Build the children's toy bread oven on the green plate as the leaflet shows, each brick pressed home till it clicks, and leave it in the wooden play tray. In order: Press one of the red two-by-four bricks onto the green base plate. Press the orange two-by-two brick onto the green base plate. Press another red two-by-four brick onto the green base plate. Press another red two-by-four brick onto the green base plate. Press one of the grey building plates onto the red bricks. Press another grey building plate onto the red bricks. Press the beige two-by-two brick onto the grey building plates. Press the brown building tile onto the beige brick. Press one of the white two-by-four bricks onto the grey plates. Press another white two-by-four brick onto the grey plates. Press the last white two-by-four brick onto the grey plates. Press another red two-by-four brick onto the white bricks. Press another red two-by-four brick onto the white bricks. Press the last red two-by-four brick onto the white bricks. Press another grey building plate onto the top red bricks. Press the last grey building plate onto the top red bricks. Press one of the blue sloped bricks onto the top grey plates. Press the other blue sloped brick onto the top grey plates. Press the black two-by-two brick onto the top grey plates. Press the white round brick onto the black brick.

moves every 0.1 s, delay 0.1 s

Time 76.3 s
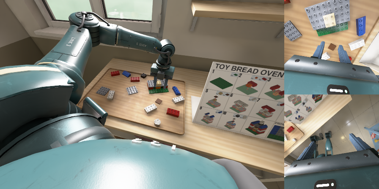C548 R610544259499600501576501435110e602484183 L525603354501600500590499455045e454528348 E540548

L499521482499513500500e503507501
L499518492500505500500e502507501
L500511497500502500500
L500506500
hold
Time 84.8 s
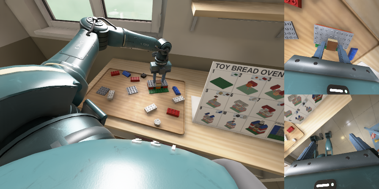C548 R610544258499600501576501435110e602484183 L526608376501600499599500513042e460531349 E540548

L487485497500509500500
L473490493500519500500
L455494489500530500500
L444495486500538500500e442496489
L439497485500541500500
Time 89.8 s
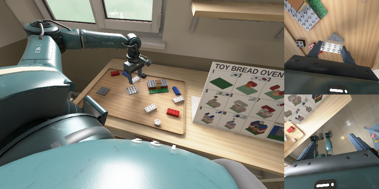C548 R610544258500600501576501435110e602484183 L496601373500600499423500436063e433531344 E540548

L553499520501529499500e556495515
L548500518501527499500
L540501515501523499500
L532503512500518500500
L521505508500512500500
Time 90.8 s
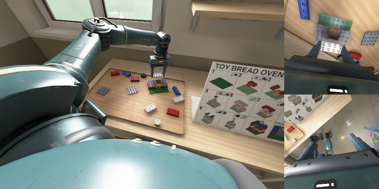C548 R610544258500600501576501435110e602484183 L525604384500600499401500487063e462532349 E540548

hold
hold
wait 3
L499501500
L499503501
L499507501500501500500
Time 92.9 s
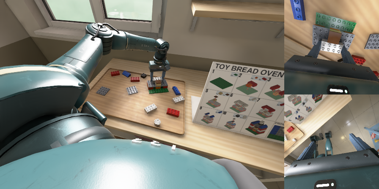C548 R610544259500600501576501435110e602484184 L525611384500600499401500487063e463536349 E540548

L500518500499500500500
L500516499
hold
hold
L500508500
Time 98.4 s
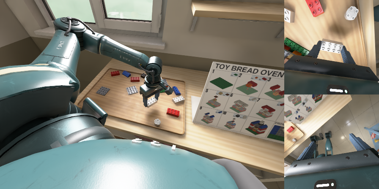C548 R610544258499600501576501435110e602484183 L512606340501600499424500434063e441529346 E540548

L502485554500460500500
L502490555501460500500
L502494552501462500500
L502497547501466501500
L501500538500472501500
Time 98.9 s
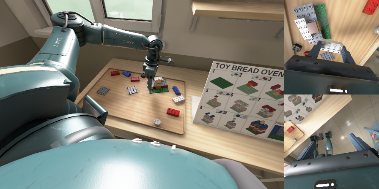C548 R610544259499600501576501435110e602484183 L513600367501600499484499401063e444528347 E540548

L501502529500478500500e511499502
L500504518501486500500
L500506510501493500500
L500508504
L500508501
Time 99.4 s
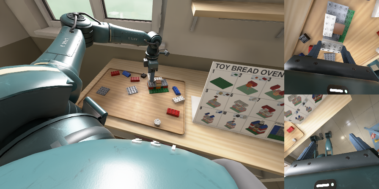C548 R610544258500600501576501435110e602484183 L514602378500600499513499401063e448529348 E540548

L500505500
L500503500
hold
hold
hold
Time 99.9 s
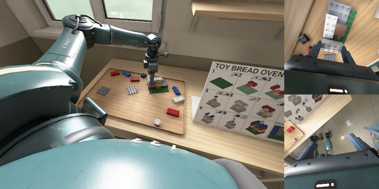C548 R610544258499600501576501435110e602484183 L514604378501600499513499401063e448530348 E540548

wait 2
L500504500500499500500
L499508501
L499511501
L500510500
L501509500
L501508500
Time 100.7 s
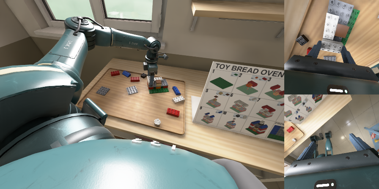C548 R610544258499600501576501435110e602484183 L514608379501600499514499401063e449531348 E540548

L501506500
L501504500
L501503500
hold
L500502500
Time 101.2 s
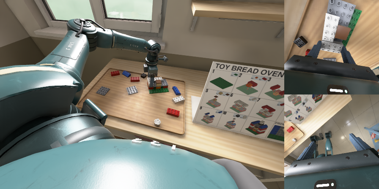C548 R610544259499600501576501435110e602484183 L514610379501600499514499401063e450532348 E540548

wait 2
L500506500
L500510500
L500514500
L500518499499500501500
L499517499
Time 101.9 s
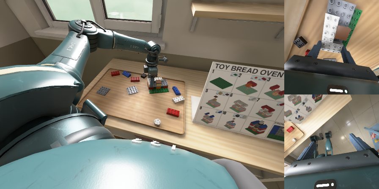C548 R610544259500600501576501435110e602484184 L514611379501600500514500401063e451533349 E540548

hold
hold
L500508500499500500500
L500502500499500500511
L500500500
L500498500500500500500
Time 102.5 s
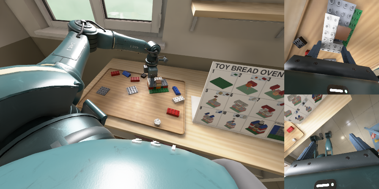C548 R610544258499600501576501435110e602484183 L514612379501600499514499401072e450533348 E540548

hold
hold
hold
hold
hold
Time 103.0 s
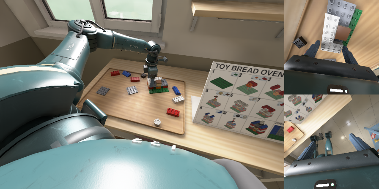C548 R610544259499600501576501435110e602484183 L514611379501600499514499401074e450533348 E540548

L500491500
L500482500
L501479499500499500500
L503484498500496500503
L511490492500486500500e506492500
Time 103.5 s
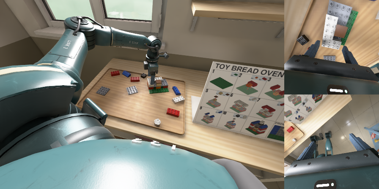C548 R610544259499600501576501435110e602484183 L514604378501600500516499401077e449530348 E540548

L521494485500474500500e514492501
L531497476500460500500e524493502
L537499471499451500500e528493501
L540500470499447500500
L541501469500446500500
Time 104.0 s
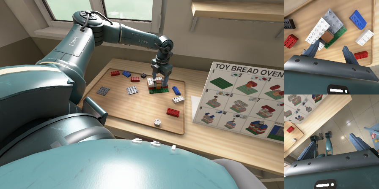C548 R610544258499600501576501435110e602484183 L530602367501600499576499435077e460527348 E540548

L542504468500445500500
L541505469500446500500
L537507472499451500500
L532509476499457500500
L524512482500467500500e528501493
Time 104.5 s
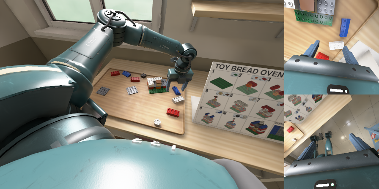C548 R610544259500600501576501435110e602484183 L550605352500600499598500518077e479527346 E540548

L516515488500478500500
L508513494500489500500
L502511498
L500506500
L500503500
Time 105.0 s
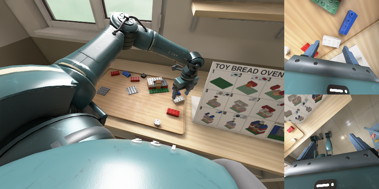C548 R610544258499600501576501435110e602484183 L554611348500600499593500538077e485528344 E540548

L500501500
hold
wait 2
L500506500
L499512500
L499514500
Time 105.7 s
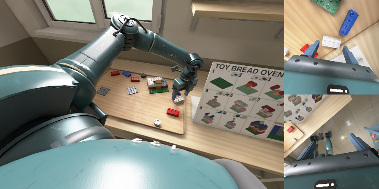C548 R610544258499600501576501435110e602484183 L554614348500600499593500537077e485530344 E540548

L500512500
L500509500
L500505500
L500502500
hold
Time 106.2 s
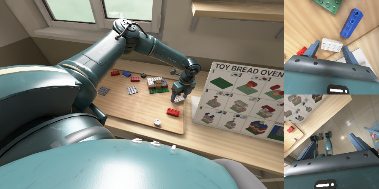C548 R610544258499600501576501435110e602484183 L554618348500600499593500538077e486532344 E540548

L500500500500500500478
hold
hold
hold
hold
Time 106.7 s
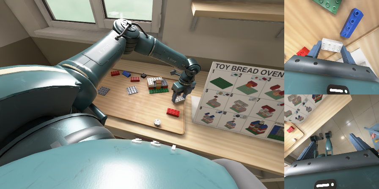C548 R610544258499600501576501435110e602484183 L554618348500600499593500538063e486532344 E540548

hold
L500488500500501500500
L499475503500505500500
L494465514500521499500
L488465525500538500500
L485472533500549500500
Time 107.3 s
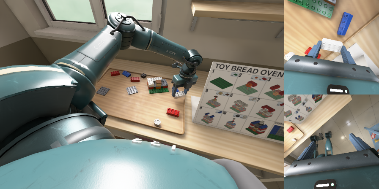C548 R610544259499600501576501435110e602484183 L551605354501600499600499510063e481527345 E540548

L484481535500554500500
L484488536500556500500
L484492536501556500500
L484495535501554500500
L485497533500551500500
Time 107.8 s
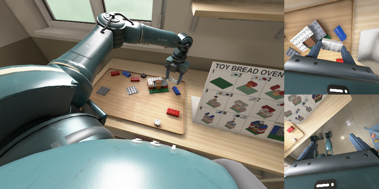C548 R610544258499600501576501435110e602484183 L543599372500600499565499424063e474529347 E540548

L487500528500544500500e496503500
L490501522500535499500
L493503514501524500500
L496505508501514500500
L499507504500507500500
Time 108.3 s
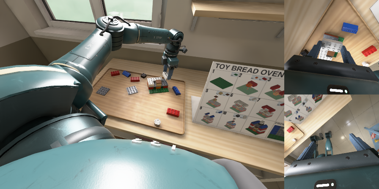C548 R610544258499600501576501435110e602484183 L538600382500600499515499401063e473531347 E540548

L500508502
L500506500
L500504499
hold
hold
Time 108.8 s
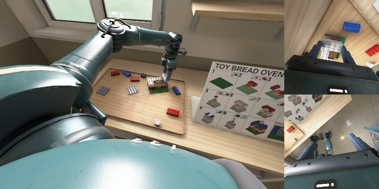C548 R610544258499600501576501435110e602484183 L538602382501600499513499401063e474533347 E540548

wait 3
L499504500
L499508500
L499511500
L500510500
L499509500
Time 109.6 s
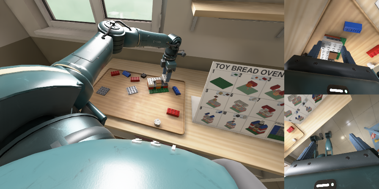C548 R610544258499600501576501435110e602484183 L538605382501600499513499401063e474534347 E540548

L499508500
L499506500
L500504500
L500503500
L500502500
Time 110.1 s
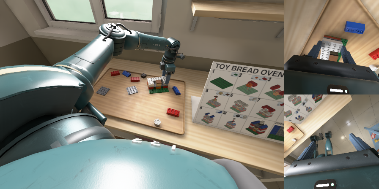C548 R610544258499600501576501435110e602484183 L538609382501600499513499401063e474536347 E540548

L500502500
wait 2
L500506499
L500510499
L499514499
L499518499499500501500
hold
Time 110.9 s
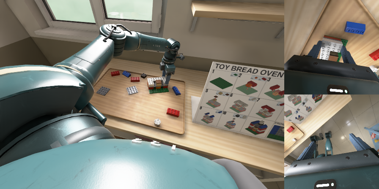C548 R610544259500600501576501435110e602484184 L538610383501600500513500401063e475537348 E540548

L499516499
hold
hold
L499508499499500500500
L499501500499500500511
L500500500
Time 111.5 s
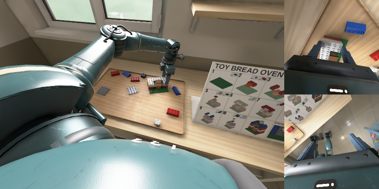C548 R610544258499600501576501435110e602484183 L538610382500600499513499401068e474536347 E540548

hold
L500498499
hold
L500500500
hold
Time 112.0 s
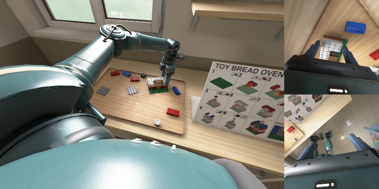C548 R610544259499600501576501435110e602484183 L538610382500600499514499401074e474536348 E540548

hold
L500491500
L498483501500502500503
L490479503500510500500
L478482506500521500500
L463486510500534500500
L452491513500544500500
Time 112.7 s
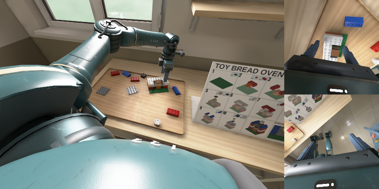C548 R610544258499600501576501435110e602484183 L532602384500600499493499400077e465532348 E540548

L448496514500549500500e457498500
L448499515500551499500e457499497
L447502515500551500500e461502496
L447506514500551500500e463504494
L451511513500548500500e469506494
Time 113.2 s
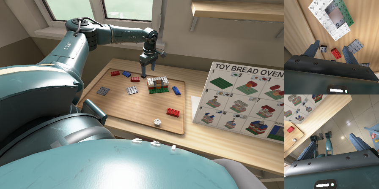C548 R610544259499600501576501435110e602484183 L505601391501600499419500441077e444533347 E540548

L457515512500542500500e475507494
L469519509500530501500
L481521505500519501500
L492517502500509500500
L497511500
